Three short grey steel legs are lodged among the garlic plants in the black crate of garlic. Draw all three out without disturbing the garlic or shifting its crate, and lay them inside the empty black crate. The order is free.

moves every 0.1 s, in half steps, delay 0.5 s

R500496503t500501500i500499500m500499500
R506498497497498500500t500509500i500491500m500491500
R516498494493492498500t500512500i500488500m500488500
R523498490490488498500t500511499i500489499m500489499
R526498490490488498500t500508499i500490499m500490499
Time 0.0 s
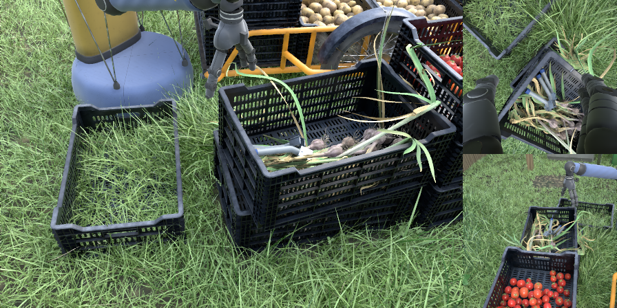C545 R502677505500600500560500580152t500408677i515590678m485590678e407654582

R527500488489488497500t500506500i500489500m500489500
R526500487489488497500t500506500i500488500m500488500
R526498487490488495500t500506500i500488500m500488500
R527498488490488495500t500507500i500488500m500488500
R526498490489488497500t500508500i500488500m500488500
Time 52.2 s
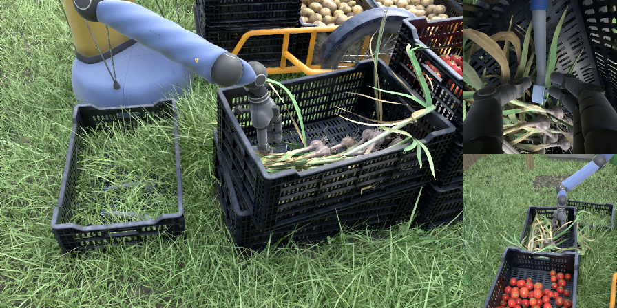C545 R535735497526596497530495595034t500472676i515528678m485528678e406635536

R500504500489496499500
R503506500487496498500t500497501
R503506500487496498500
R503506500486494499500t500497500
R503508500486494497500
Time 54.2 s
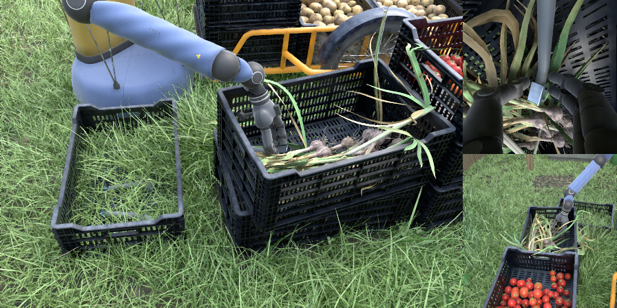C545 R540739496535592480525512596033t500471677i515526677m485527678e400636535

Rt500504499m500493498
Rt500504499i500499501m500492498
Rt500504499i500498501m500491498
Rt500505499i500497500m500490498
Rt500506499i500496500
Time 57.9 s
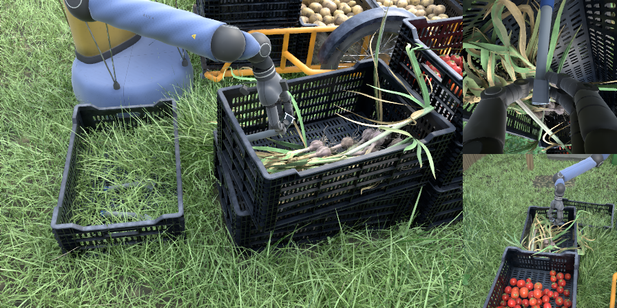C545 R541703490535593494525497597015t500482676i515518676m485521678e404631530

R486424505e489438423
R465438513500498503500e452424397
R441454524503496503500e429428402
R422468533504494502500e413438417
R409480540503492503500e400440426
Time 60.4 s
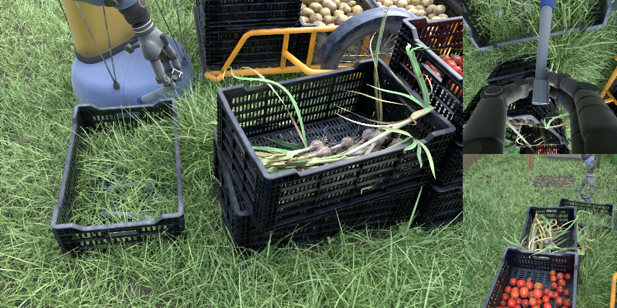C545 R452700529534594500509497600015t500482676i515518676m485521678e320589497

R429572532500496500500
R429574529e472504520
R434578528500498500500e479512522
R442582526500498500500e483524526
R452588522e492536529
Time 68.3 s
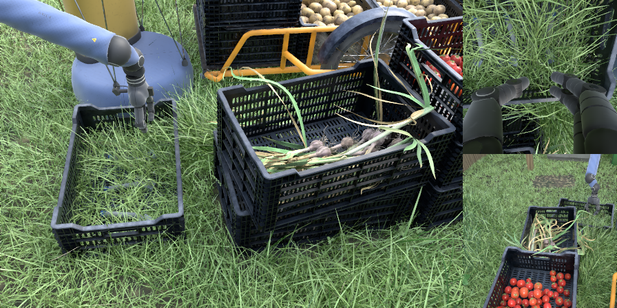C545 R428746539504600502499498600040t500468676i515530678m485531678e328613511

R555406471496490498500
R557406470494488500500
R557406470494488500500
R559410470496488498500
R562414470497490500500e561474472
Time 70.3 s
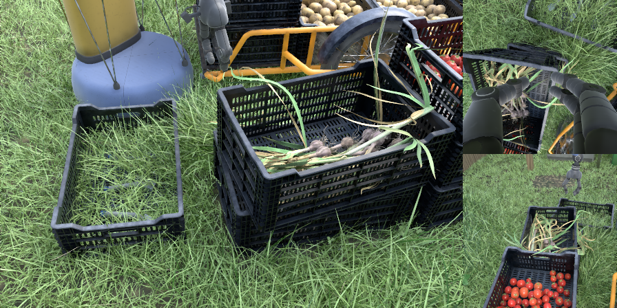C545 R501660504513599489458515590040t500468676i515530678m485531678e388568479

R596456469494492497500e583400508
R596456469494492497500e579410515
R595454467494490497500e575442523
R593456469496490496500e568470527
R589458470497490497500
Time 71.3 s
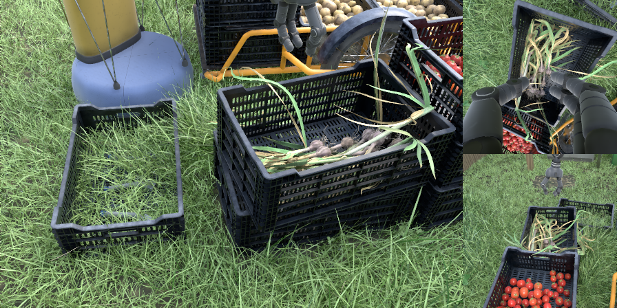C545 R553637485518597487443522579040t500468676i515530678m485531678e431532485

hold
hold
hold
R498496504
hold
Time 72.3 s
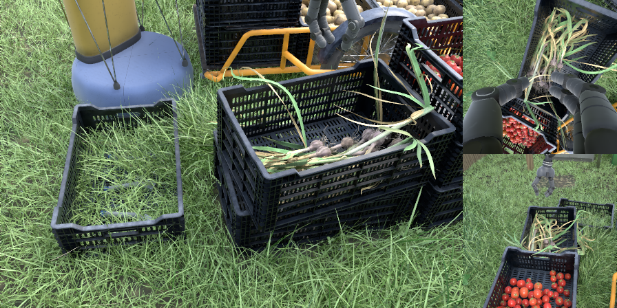C545 R564633482521597485440525576040t500468676i515530678m485531678e439530490

R500504503e510510505
R500512503e510520505
R498522504e508528503
R497530503e504538502
R499536501e506546503
R500538500e507544505
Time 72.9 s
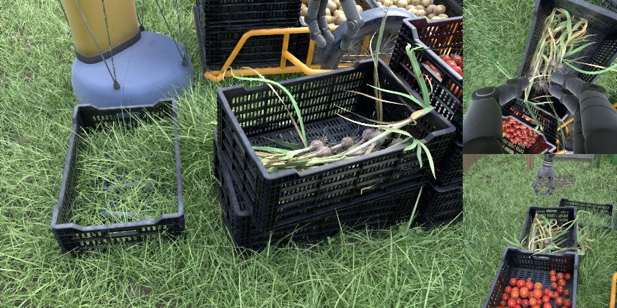C545 R564634482521597485440525576040t500468676i515530678m485531678e439530490

R500532503e508534503
R500530503e508540503
R500536503e506546503
R499536501e506544503
R499528501e506538503
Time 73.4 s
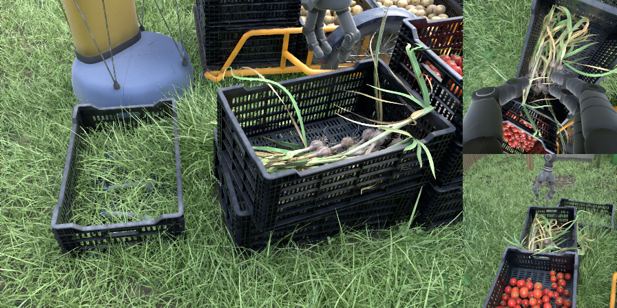C545 R564644481520597485440524576040t500468676i515530678m485531678e439539490

R500520503e506530503
R500522503e508528503
R500530503e508538503
R499540501e506550503
R499534501e506546503
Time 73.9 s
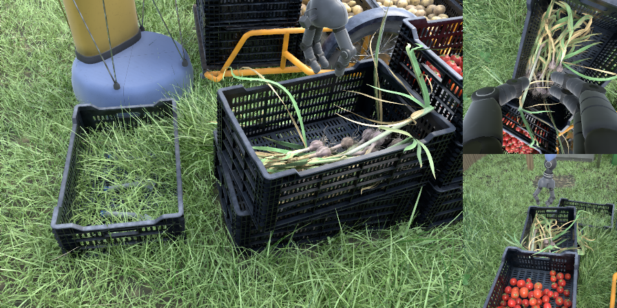C545 R564653481520597485440524576040t500468676i515530678m485531678e439549490

R499524501e506534503
R500518503e508528503
R500524503e507532502
R500536503e506544503
R499534501e506544503
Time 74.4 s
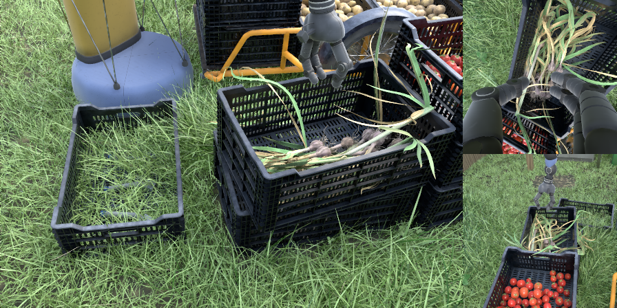C545 R564662481520597485440524576040t500468676i515530678m485531678e440558490

R499526501e506538503
R499520501e506532503
R500516503e508524503
R500524503e507530502
R500538503e506546503
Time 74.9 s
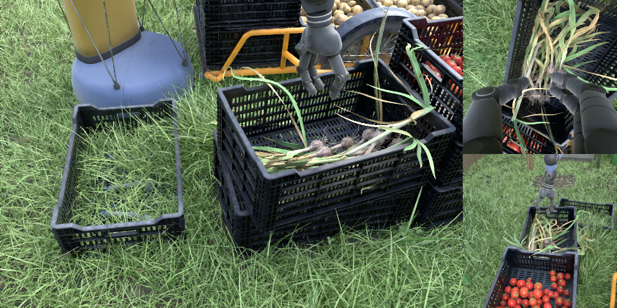C545 R564671482521597485440524576040t500468676i515530678m485531678e440567490

R499538501e506546503
R499528501e506538503
R499520501e506530503
R499512501e507520502
R500524503e507532502
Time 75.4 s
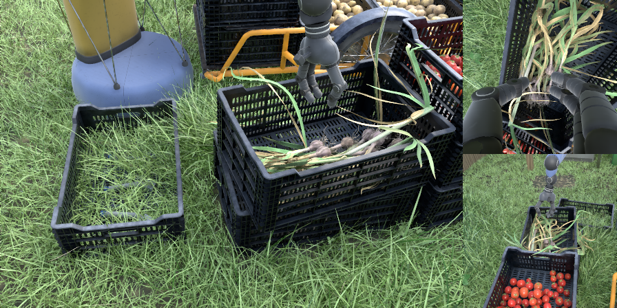C545 R564679482521597485440524576040t500468676i515530678m485531678e440575490

R500538503e506548503
R500538500e506546503
R500528500e506542503
R499524501e506536503
R499516501e506526503
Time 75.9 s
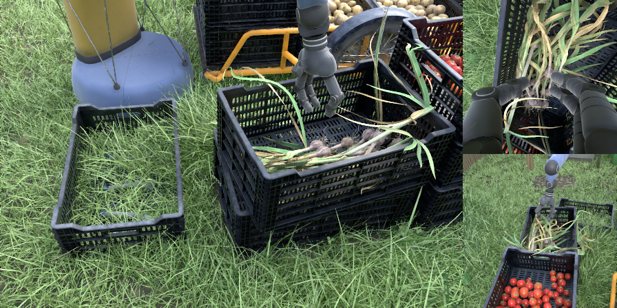C545 R564686482521597485440525576040t500468676i515530678m485531678e440582490

R500506503e504518502
R500500503e507510502
Re504506502
hold
hold
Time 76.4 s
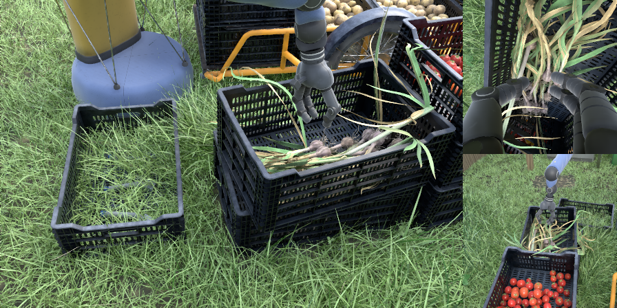C545 R564695482521597485440524576040t500468676i515530678m485531678e439591490

R499500501499500501500i500499500m500499500
R497506503496500504500t500509500i500491500m500490500
R498512504490498507500t500503499i500498499m500497499
R497516506485496508500t500511497i500492498m500491498
R495520507484496509500t500504500i500496500m500495500
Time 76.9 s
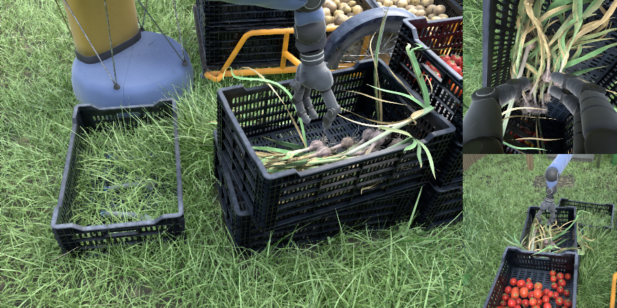C545 R564695482521597485440525576040t500468676i515530678m485531678e439592490

R495522507483496511500t500502501i500497501m500497501
R497524506481496509500t500501502i500498501m500498501
R498534507483496511500t500508498i500494498m500494498
R498542504484498509500t500501500i500498500m500499500
R503550503487498506500
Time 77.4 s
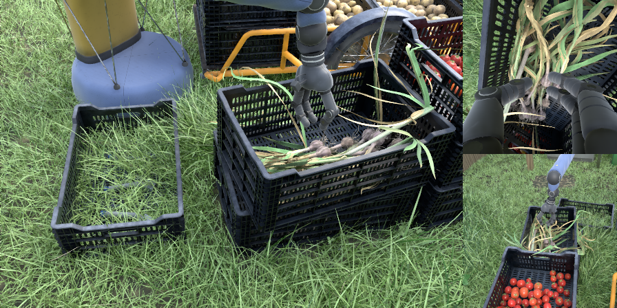C545 R563700482515596476437528572022t500478675i515522677m485522677e444592493

R504552502488498505500
R506548503491498505500
R504534502493498504500
R501518501
R499504501497500500500
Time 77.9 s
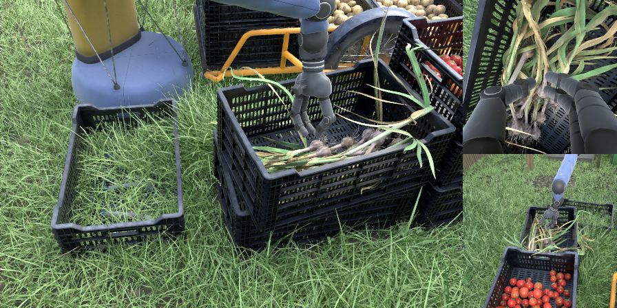C545 R562710482508593463432532566017t500480676i515519678m485519678e453596499

hold
hold
hold
hold
R501496501
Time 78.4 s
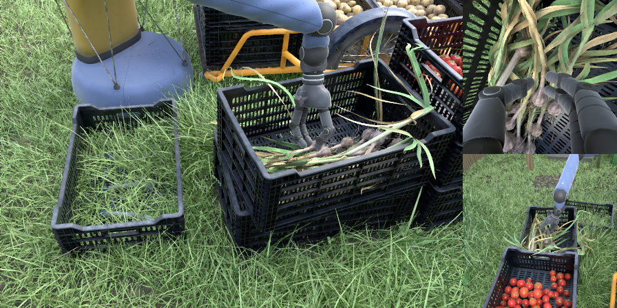C545 R563719482506591458430534563019t500478676i515520678m485520678e458601503

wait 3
R500510500
R499522499
R500530497
R502528496
R499526496
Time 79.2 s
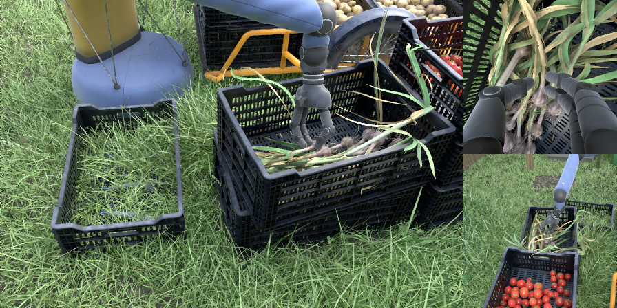C545 R563719483506591458430534563019t500478676i515520678m485520678e458601504

R499522493
R500510494
R500500500
hold
hold
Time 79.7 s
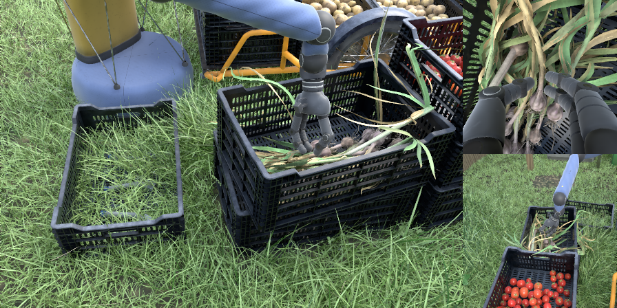C545 R564726482506591458430534563019t500478676i515520678m485520678e459606505

Rt500501500
Rt500500501m500499500
R497498500499500501500t500505499i500497499m500496499
R494496497
R494496497497502503500i500497499
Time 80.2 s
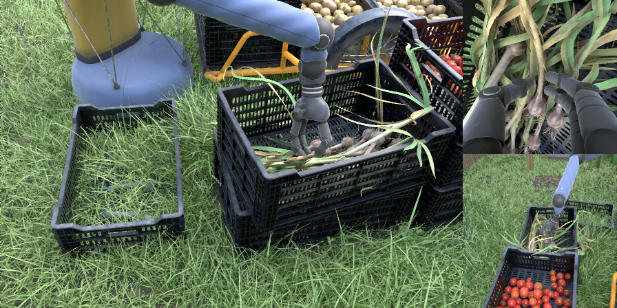C545 R564728481506591458430534563019t500478676i515520678m485520678e459607505

R494496497
R496498498498500504500t500500501i500501501m500502501
R493498495t500499501m500502501
R494500497499502501500
R495502494
R499496501500500500500
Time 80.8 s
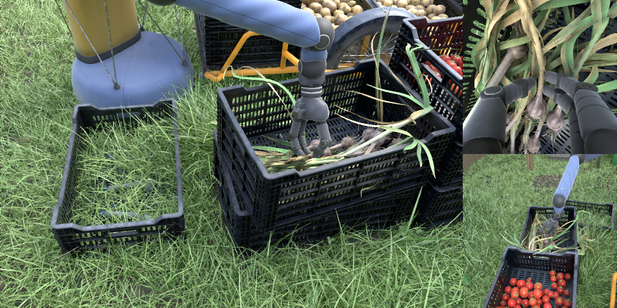C545 R563728480505590457430534563014t500481676i515517677m485517677e459607506

R500496503
hold
Ri500501501
Rt500501500i500502501
hold
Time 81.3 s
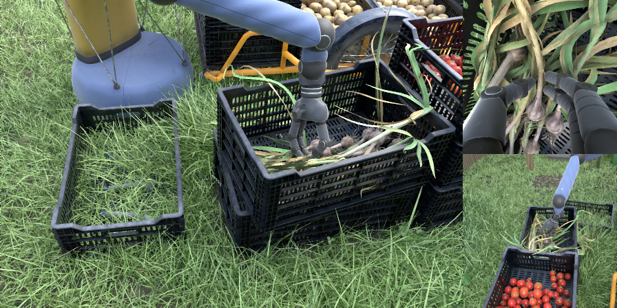C545 R562728479504590456430534563016t500480677i515518678m485518678e460607506

Rt500501499
R501500501493504507500
R503504500485508513500
R504502504488506511500i500502501
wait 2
R499500499
R500500500t500499500i500498500m500497500
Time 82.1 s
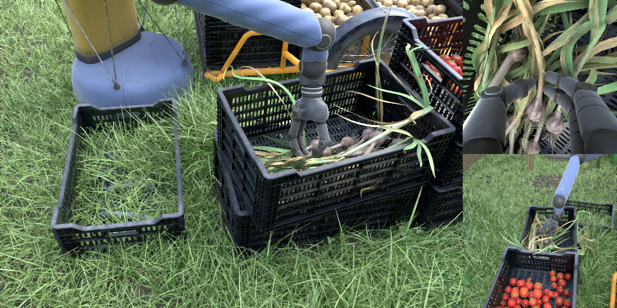C545 R562728479500588453430533563016t500480676i515518678m485518678e465608512

Ri500494500m500495500
Rm500494500
Ri500494500m500499500
Ri500498499m500498499
R500500500t500504499i500497498m500496498
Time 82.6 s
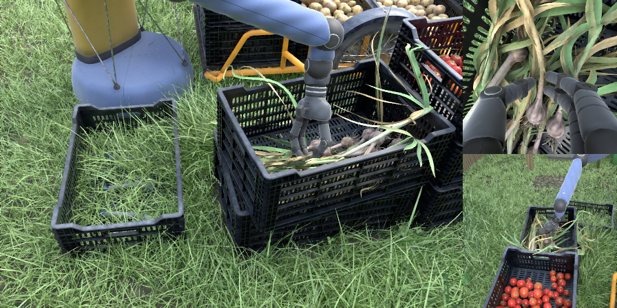C545 R562728479496586450430533563016t500480676i515519678m485518678e467608514

Rt500507498i500495498m500494498
Rt500507498i500494498m500494498
hold
R499498501t500506498m500495498
hold
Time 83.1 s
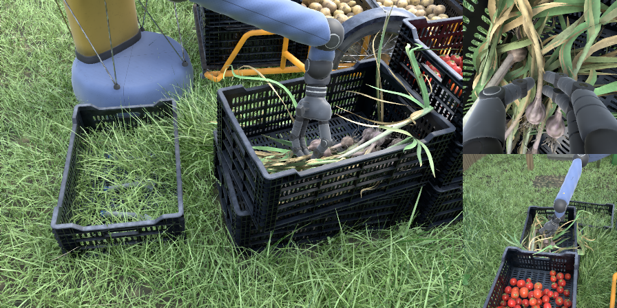C545 R562729479496586450430533563013t500479676i515514678m485514678e467608514

hold
R499494501
R499490501
R499486501
R500482500i500497499
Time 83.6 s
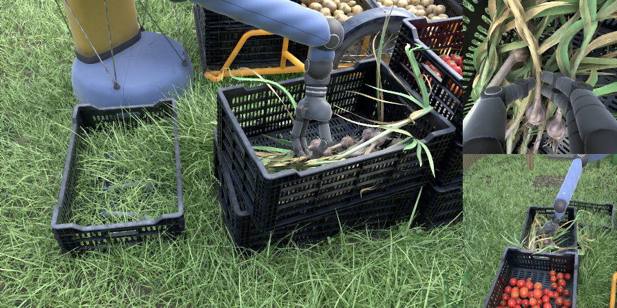C545 R562729479496586450430534563007t500482676i515510677m485512677e467608514

R501478501m500495498
R500476500
R501472499
R502470496
R502470496
R500474497
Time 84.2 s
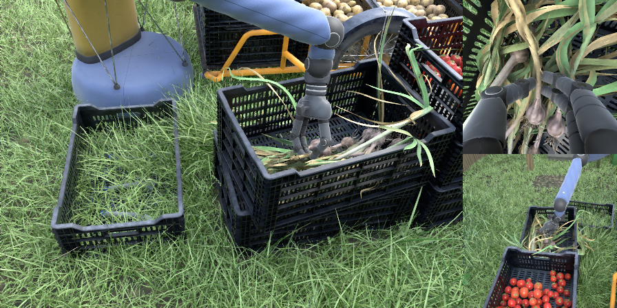C545 R562726479496586450430533563006t500483675i515511677m485512677e467607513

R501482499
R500492500
hold
hold
R499490499499504496500
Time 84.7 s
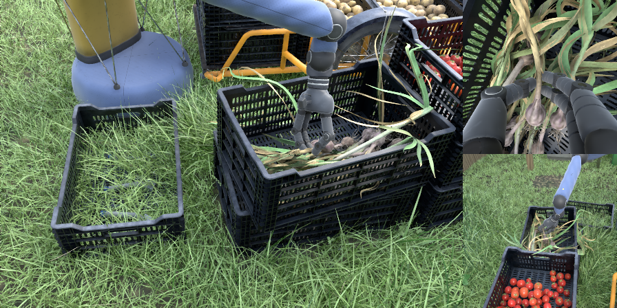C545 R563719478496586450430533563006t500483675i515511677m485512677e466603512

R499486496499506493500
R499484493500508492500
R500484494502508490500
R500484494502508490500
R499484493502510490500
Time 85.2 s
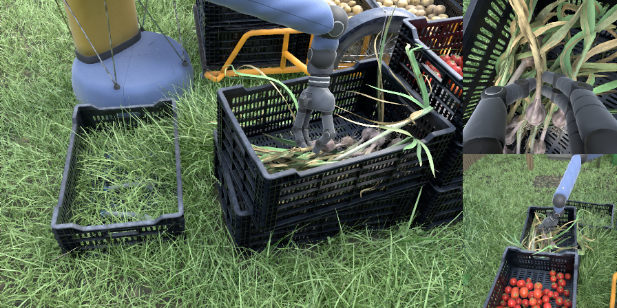C545 R563719478496586450430534563006t500483675i515511677m485512677e466602511

R497486494502510490500
R499488493500508492500
R500490492500508492500
R499494490502508490500
R498498486502508490500
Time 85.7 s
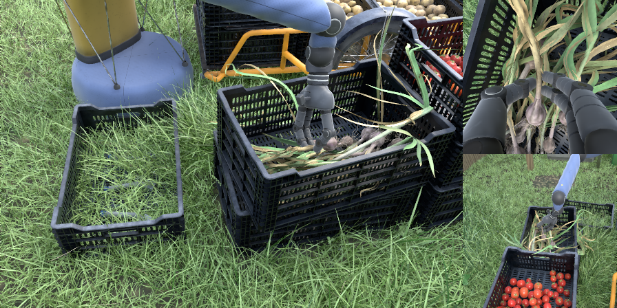C545 R563715475500587451440539570006t500483675i515511677m485512677e462601507

R498502486502510490500
R498502486502510490500
R499502484500508492500
R499502484500508492500
R499502490500506492500
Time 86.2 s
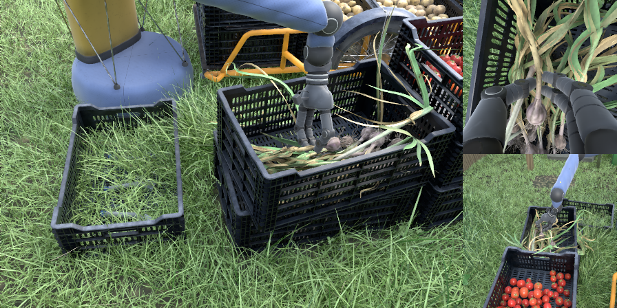C545 R563714473503588452448543574006t500483675i515511677m485512677e458601504

R499500493
hold
hold
hold
hold
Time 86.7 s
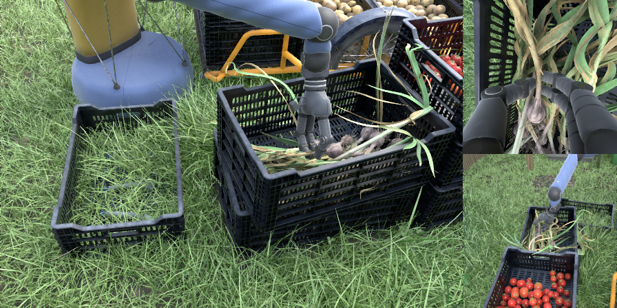C545 R563716468506588452458546579006t500483675i515510677m485512678e455603501

R497498503
R497500503499502499500
R497500503499502496500
R499500501499500496500
R499500501497500497500
R499500501497500497500
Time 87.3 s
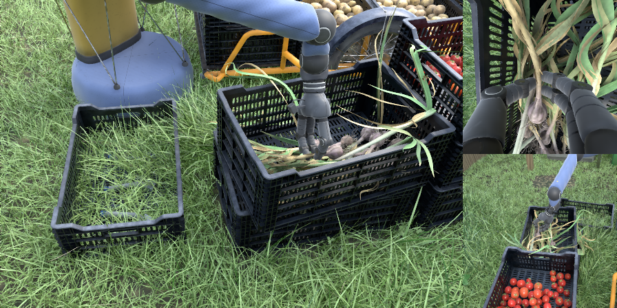C545 R563716468507588452459546579006t500483675i515510677m485512678e454603501

R499500501497502497500i500497499m500493498
R499500501497502497500
R498500504497500497500
R500500503499500496500
R500500503499500496500
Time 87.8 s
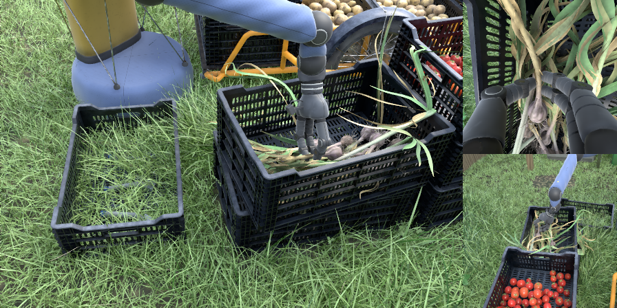C545 R562718468510587451461549578006t500483675i515510677m485513678e452604500

R500500503497500497500
R500500503496502496500
hold
R499498501497500497500
R499500501497500497500m500492497
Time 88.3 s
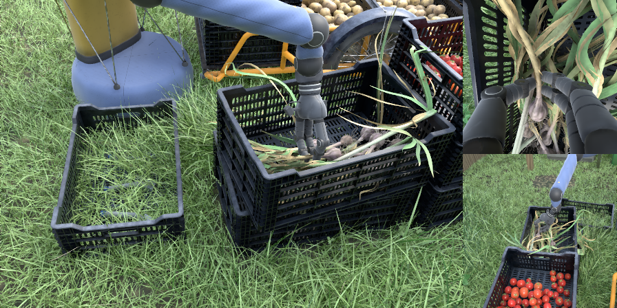C545 R562719468512585449463551578006t500483675i515509677m485513678e451605499

R497500503499502496500
R497500503499502496500
R499500501497500497500
hold
hold
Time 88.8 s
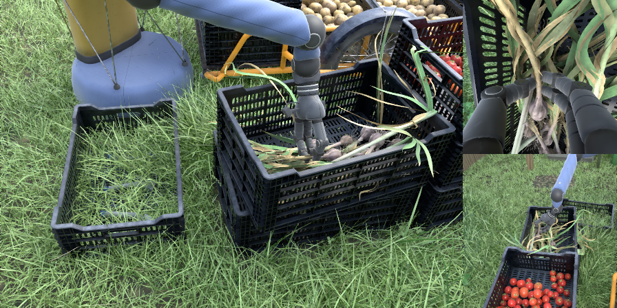C545 R562720469514584447465554576006t500483675i515509677m485513678e450606498

Rt500505499i500499500
Rt500502500m500497499
Rt500500499i500501500m500501500
Rt500499499i500502500m500502500
Rt500498500i500503500m500503500
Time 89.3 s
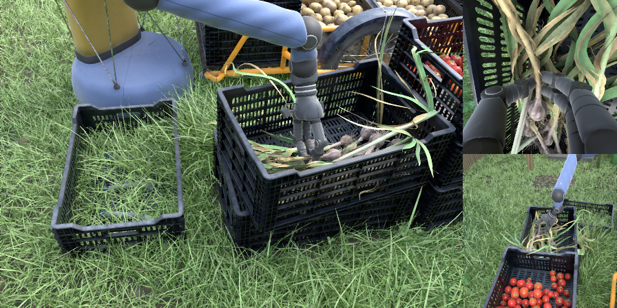C545 R562720469515583446466556576006t500482675i515509677m485512678e449606497

Rt500496500i500504500m500504500
Rt500497500
Rt500501500i500502500
Rt500502500
hold
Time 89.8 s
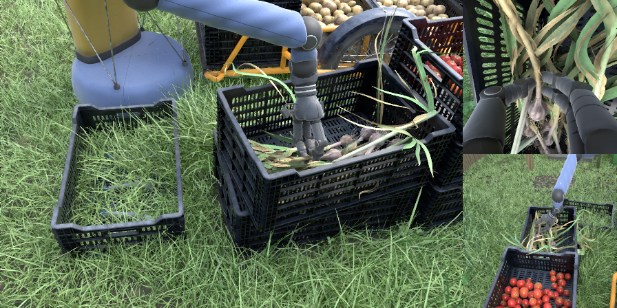C545 R562720469515583446466556576010t500481676i515511677m485514678e449606497

Ri500502500m500502500
hold
hold
Ri500501500
hold
